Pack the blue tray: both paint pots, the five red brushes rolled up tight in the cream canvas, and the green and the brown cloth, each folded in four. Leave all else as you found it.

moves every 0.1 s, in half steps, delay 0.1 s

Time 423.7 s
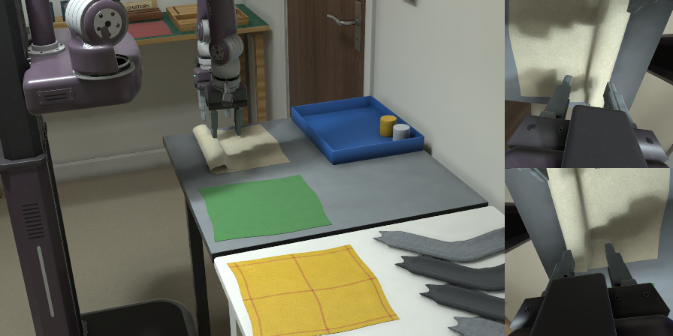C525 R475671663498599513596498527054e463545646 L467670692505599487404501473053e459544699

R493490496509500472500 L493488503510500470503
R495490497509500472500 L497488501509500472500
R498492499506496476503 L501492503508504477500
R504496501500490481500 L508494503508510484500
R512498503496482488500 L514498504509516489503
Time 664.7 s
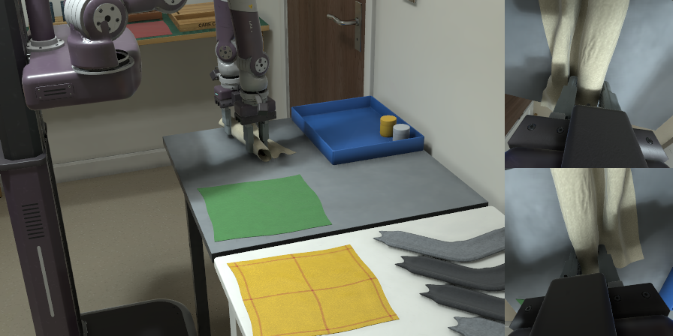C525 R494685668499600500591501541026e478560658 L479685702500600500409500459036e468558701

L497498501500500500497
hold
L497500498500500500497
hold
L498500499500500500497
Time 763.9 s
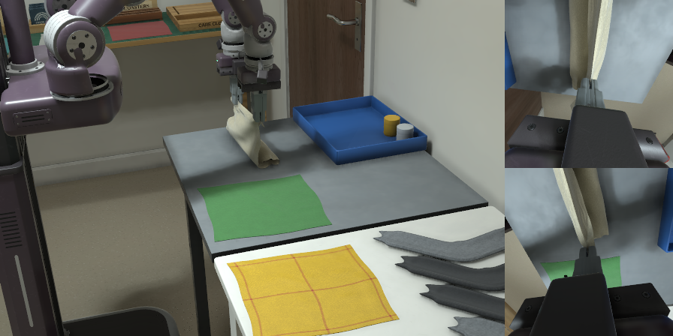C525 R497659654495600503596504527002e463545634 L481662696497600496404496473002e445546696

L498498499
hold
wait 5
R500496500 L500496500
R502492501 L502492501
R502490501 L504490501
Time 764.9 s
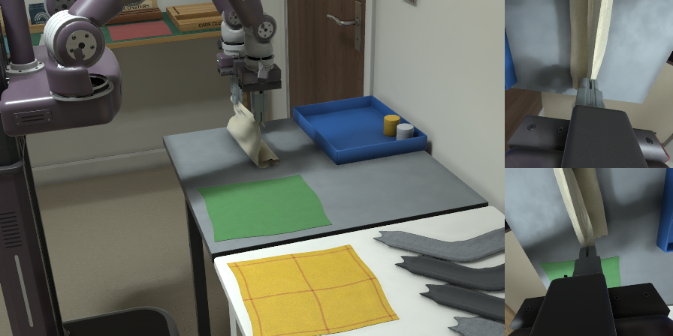C525 R497659654496600503596503527002e463544634 L481662696497600496404496473002e445546696

R504488501 L504488501
R504488501 L506488502
R504488501 L506488502500498500500
R503490502499500502500 L503490502
R502492501 L502492501
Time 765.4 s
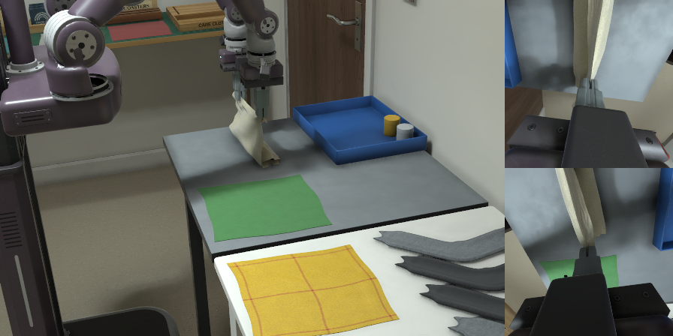C525 R499656655496600503596503527002e463544634 L483660697497600496404496473002e445545697

R500494500
hold
L498498499
R498498499
hold
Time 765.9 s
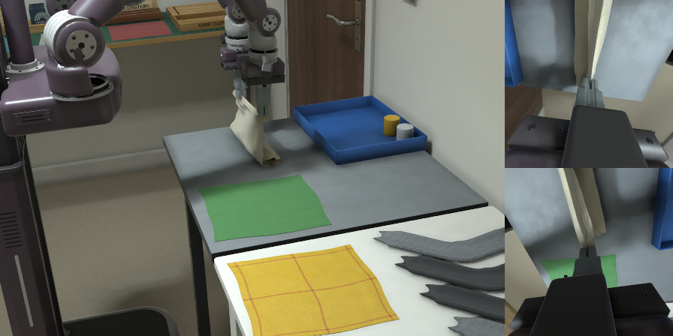C525 R499656655495600502596504527002e463543634 L484659697497600496404496473002e445544697

hold
hold
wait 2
R500498500 L498496499
R500496500 L500496500
R502494501 L502494501
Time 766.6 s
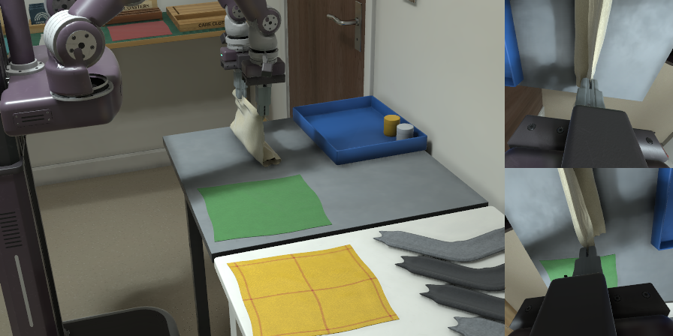C525 R500655655495600502596504527002e463544634 L484659697497600496404496473002e445544697

R503492499 L502492501
R504490501 L504490501501500498500
R506488502501500498500 L504490501
R506488502 L504490501
R506490502 L505488503
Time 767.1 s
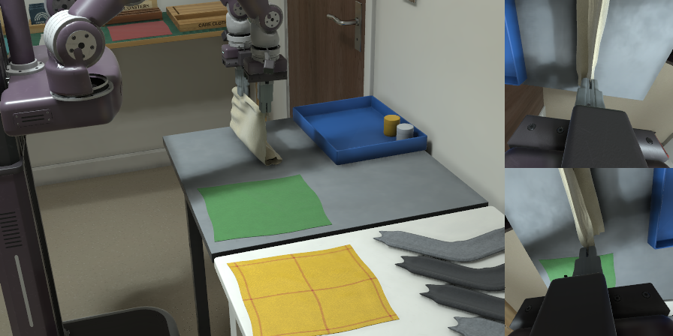C525 R501653655496600503596504527002e462543633 L485657697498600496404497473002e444544697

R504490501 L505490503
R503492502 L503492502
R502492501 L500494500
L500494500
R498496499
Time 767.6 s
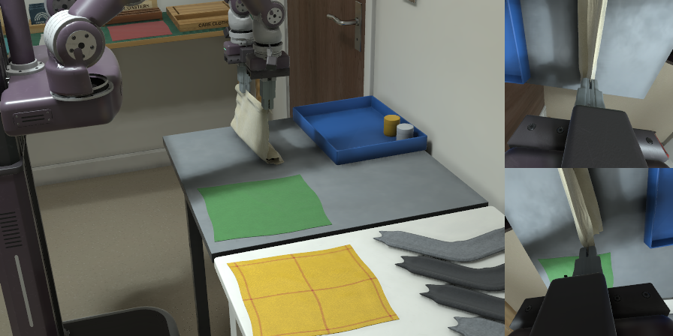C525 R502652656496600503596503527002e462543633 L486655698498600496404497473002e444543697

R498498499
hold
hold
hold
R498498499
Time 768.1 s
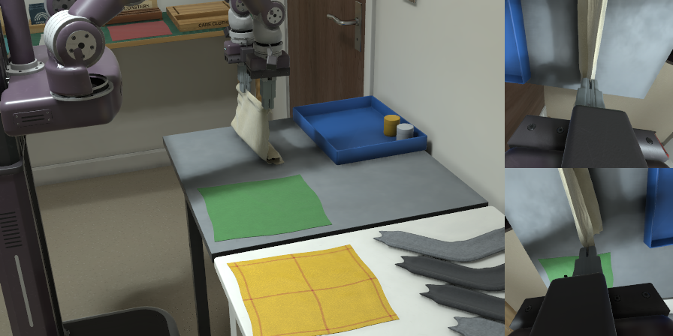C525 R502652656496600503596504527002e462543633 L487655698498600496404497473002e444543697

hold
L498498499
hold
R500494500 L500496500
R502492501 L502492501
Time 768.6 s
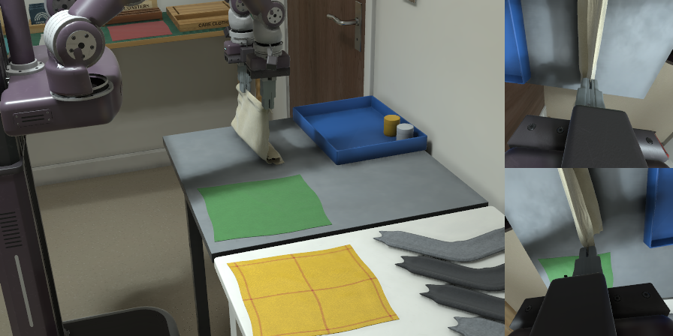C525 R503651656496600503596504527002e462542633 L487655698498600496404497473002e444543697

R504490501 L502490501
R504490501498502499500 L504490501500502500500
R503490499 L504490501
R502490501 L504490501
R502492501 L502492501
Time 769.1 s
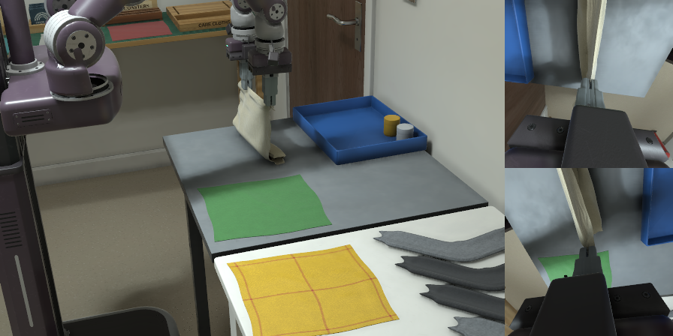C525 R504649656496600502596503526002e462542633 L488653698498600496404497473002e444542697

L500494500
R500496500
hold
R498498499
hold
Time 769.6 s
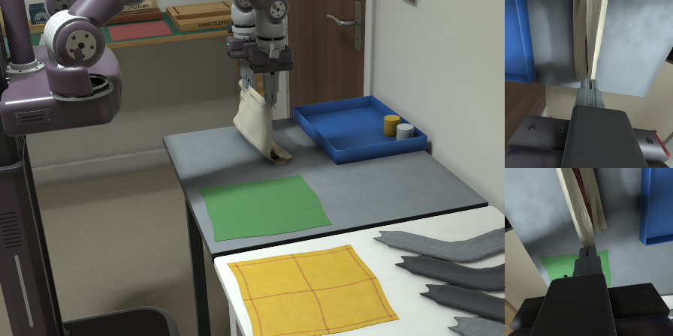C525 R504649656496600502596503526002e462542633 L488652698498600496404497473002e443542697

hold
hold
hold
R496500499 L497500501
R494500498 L496502499
R492504497 L492504497
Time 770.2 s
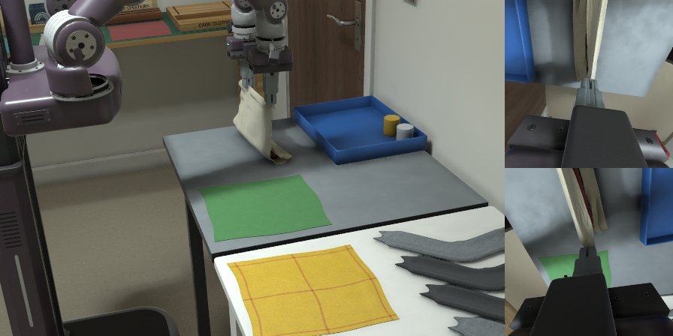C525 R504649656496600502596503526002e462542633 L488653698498600496404497473002e444542697

R491506496503500499500 L489506498
R486508496 L488508497498498499500
R485508497 L488508497
R483508496500498500500 L485508497
R483508496499498502500 L483506496
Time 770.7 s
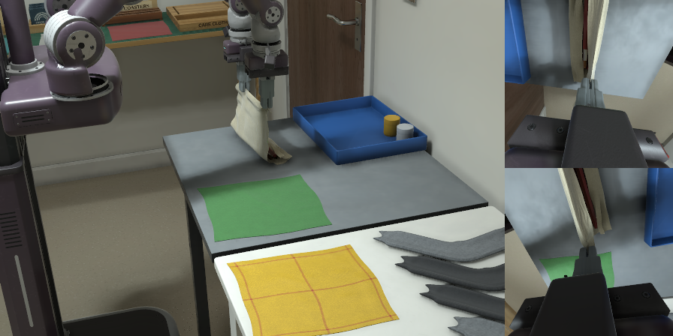C525 R501652655496600503596503527002e462542633 L485655698498600495404497473002e443543697

R482506495 L484506495501500503500
R481506492 L482506495
R481504492501500503500 L482506495
R482504495 L483504496499500502500
R482504495499500502500 L483504496
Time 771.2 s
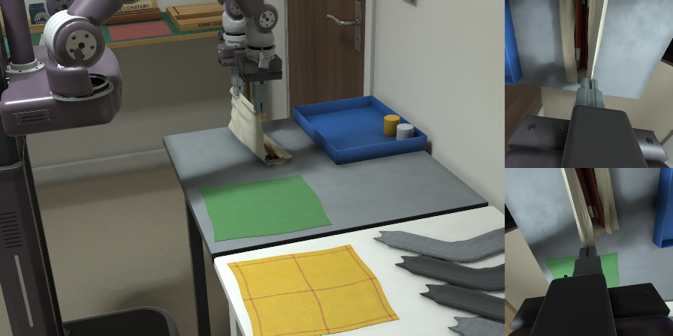C525 R497653654494600503596505527002e461541633 L482657696496600495404495473002e443542696

R482506495499500502500 L482504495498500503500
R482506495 L482506495
R482506495499500502500 L483506496501500503500
R482506495499500502500 L484506495
R483508494501500503500 L484504495499500502500
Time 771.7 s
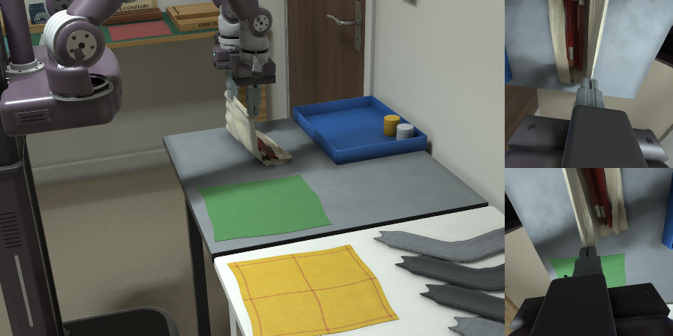C525 R492655653493600502596507527002e460541633 L478659695494600495404493473002e443543696

R483508494501500503500 L484506495499500502500
R483506494499500502500 L485506497
R482506495499500502500 L483508496501500503500
R482508495498500503500 L483506496
R482508495 L484508495498500503500
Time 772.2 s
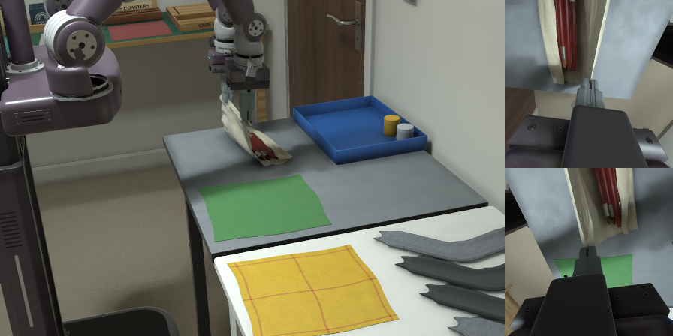C525 R488658652490600501596509527002e460541633 L474661694492600494404491473002e443543696

R482508495 L484506495
R483508496501500503500 L483508496499500502500
R484508495 L485506497501500503500
R484506495499500502500 L486506496
R486506496499500502500 L489506495
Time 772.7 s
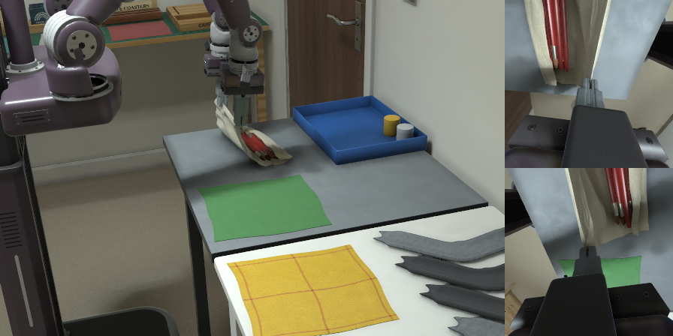C525 R484660651488599501596511527002e460542634 L470663693490599493405488473002e444544695

R488504497 L491504496
L492502497499500502500
hold
L497498501
hold
hold
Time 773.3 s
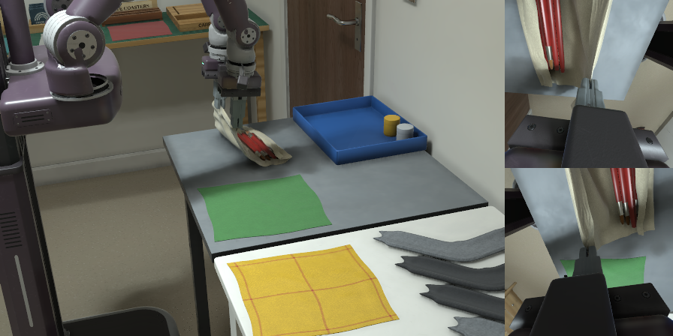C525 R483661650488599501596512527002e460542634 L469664693489599493405488473002e444544695

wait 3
R496502499 L496502499
R494506498 L494504498
R491512496499500502500 L491510496
R489518495 L488514497499500502500
R488522497499500502500 L483518496
